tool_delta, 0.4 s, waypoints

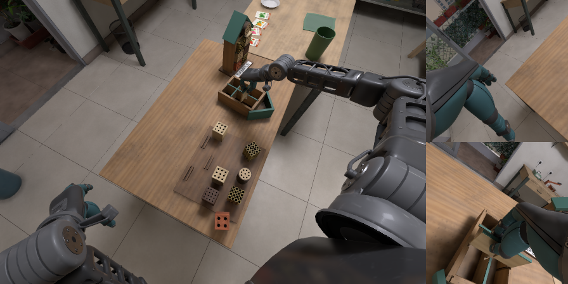R 158 665 580, 0 100 6, -78 -4 62, 1, tips 15 36 124, 25 53 126, 7 53 125, -10 42 56. L -290 476 43, 0 100 0, 71 0 -70, 96, tips 15 12 123, 21 -106 124, 4 -106 125, -13 -107 122. Base. Camera 794, 0 91 42, 100 0 0

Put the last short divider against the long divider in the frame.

R500500508500500500499t501512497i498493498m499495497r500500500 L500500500 B500500500
